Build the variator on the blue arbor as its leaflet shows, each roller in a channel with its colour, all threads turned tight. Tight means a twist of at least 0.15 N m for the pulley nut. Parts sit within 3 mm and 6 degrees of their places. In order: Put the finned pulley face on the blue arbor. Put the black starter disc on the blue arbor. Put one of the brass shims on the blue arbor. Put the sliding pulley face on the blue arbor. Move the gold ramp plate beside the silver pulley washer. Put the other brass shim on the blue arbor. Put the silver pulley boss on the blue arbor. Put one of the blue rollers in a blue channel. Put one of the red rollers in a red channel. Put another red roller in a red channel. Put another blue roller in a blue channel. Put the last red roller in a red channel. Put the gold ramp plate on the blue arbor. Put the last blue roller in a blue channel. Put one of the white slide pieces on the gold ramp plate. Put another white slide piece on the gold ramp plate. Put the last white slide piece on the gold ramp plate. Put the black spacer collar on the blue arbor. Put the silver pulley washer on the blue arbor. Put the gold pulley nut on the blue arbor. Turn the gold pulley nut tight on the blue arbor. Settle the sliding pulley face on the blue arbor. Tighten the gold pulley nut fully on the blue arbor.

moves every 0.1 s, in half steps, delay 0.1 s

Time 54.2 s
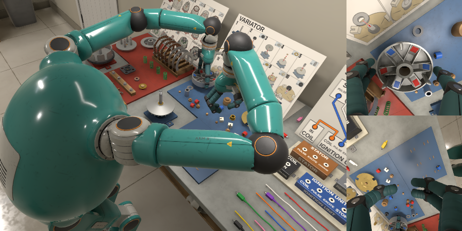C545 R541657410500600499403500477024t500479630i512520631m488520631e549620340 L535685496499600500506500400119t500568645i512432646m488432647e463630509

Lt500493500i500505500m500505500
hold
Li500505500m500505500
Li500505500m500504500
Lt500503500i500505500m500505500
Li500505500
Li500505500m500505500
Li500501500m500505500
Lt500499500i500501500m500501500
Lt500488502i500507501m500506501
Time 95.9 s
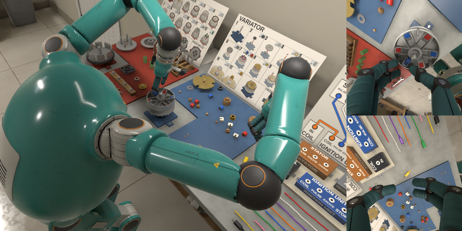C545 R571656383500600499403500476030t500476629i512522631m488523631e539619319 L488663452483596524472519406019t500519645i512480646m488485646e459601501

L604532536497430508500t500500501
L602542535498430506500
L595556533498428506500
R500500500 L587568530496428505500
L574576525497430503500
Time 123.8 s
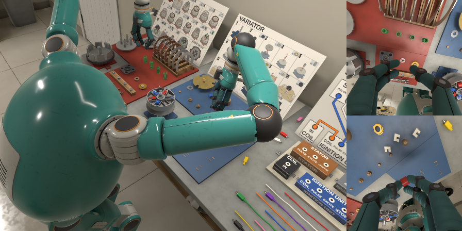C545 R536667429477596484516487402004t500488646i512513648m488505645e552620362 L468656508500600500574500433020t500520646i512482646m488482646e398606530

R395480527499414502500e479458579 Le500500500
R395482527499414502500e468444582
R394484525497414501500e464456585
R394484525500414500500e455456586
R403498524499416502500e455468582
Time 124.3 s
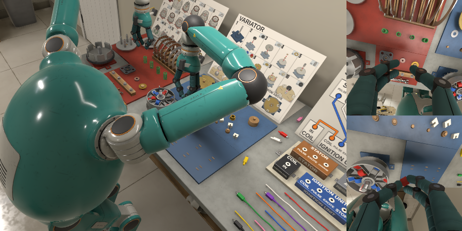C545 R508662436496595471582486445004t500488646i512513648m488505645e546610384 L468656508500600500574500433020t500520646i512482646m488482646e398606530

R419524519499416502500e456478572
R447540511499414502500e468496555
R475544504499414502500e485516537
R494534500499434502500e500522517
R500516500502468501500
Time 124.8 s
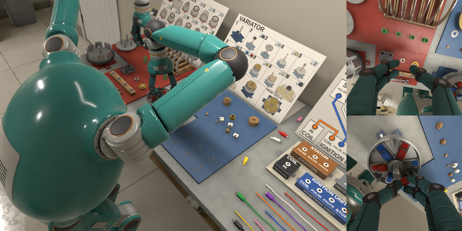C545 R493669439517595475597487520004t500488646i512513648m488505645e536607402 L468656508500600500574500433020t500520646i512482646m488482646e398606530

hold
hold
hold
R498506499504506495500
R496512499510508489500
R496514499510506489500t500505499
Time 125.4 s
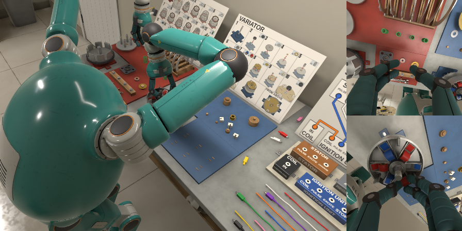C545 R493671439520595478596486526004t500488646i512513648m488505645e536608403 L468656508500600500574500433020t500520646i512482646m488482646e398606530

R498510499505504493500
R500506500
hold
Rt500503498
Rt500503499i500492497
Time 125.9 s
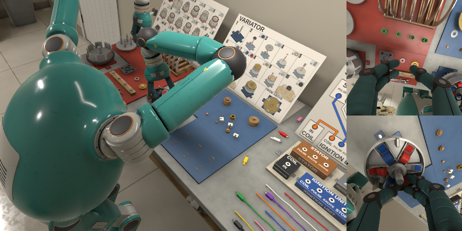C545 R493673439525595481595479522003t500489646i512513648m488505645e535607404 L468656508500600500574500433020t500520646i512482646m488482646e398606530

hold
Rt500502499i500494498 L503500499t500504500i500495500m500496500
Rt500501499i500498499 L518500496t500512500i500487500m500487500
Rt500499500i500501500m500501500 L541500493t500520500i500479500m500479500
R500502500t500498500i500502500m500503500 L568504487500502500500t500525500i500474500m500474500
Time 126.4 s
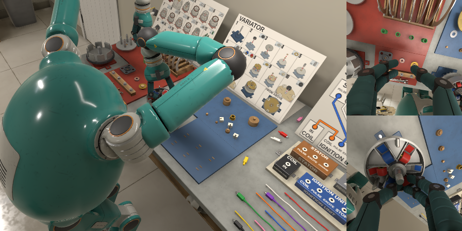C545 R493673439525595481595479522004t500488646i512513648m488505645e535607404 L470656508500600500574500433028t500524646i512478646m488478647e399605530

R500498500t500496500i500503499m500504500 L589506482t500527500i500472500m500473500e591488489
R500482500t500494500i500504499m500505500 L605508477500502500500t500524500i500473500m500473500e604488481
R500460500t500491500i500505499m500509501 L614508476t500518499
R508434494503502503500t500494500i500503499m500508501 L614512476501502498500
R522422486506502506500t500497500i500501499m500507501e505448442 L614512476501502498500
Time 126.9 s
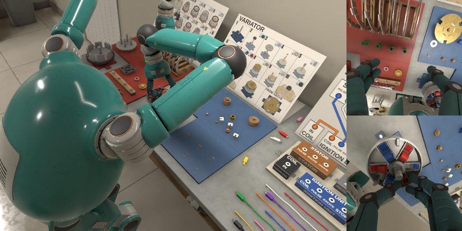C545 R493669439525595481595479522014t500483645i512518647m488511645e535605403 L494658503499600500573501432102t500560646i512440647m488440647e424604526

R555442468507502509500i500499500m500504501e524456405 L617516475
R585472449509502511500t500501500e546492378 L612528475501502498500
R601492440508502513500e555524366 L600552480
R604498438509504511500e542532366 L586574483
R603498440507504511500e528534370 L563588490501502498500
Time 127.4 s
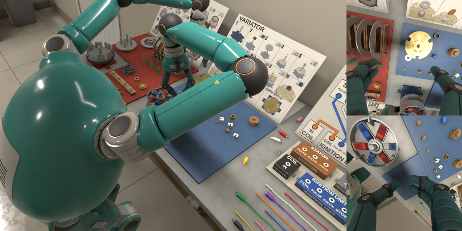C545 R509657429516598488597487519020t500481645i512518647m488518646e543600376 L524665497499600500572501431110t500564645i512437647m488437647e452609513

R601496440507502509500e514532374 L545588492
R596498442509502510500e502530384 L529572495
R586500447509504511500e493524404 L518552496501502498500
R567500460507504511500 L509526499
R547502474507502509500
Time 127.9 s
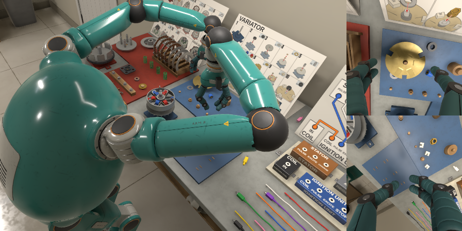C545 R535657414504600496599496515020t500481645i512518647m488518647e546609344 L535685494500600500571501430110t500564645i512437647m488437647e463620507

R524502487
hold
R499500502500500500500
hold
L500502500
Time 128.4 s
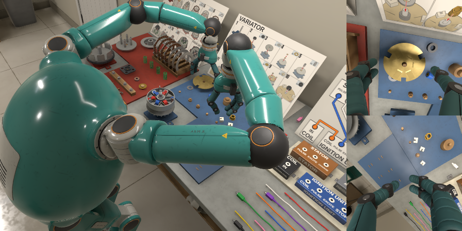C545 R541657410500600499599500514020t500481645i512518647m488518647e545611337 L536686495500600500571500430110t500564645i512437647m488437647e463621507

L502510501
L502518501
L499520502
L499520502
L500516500
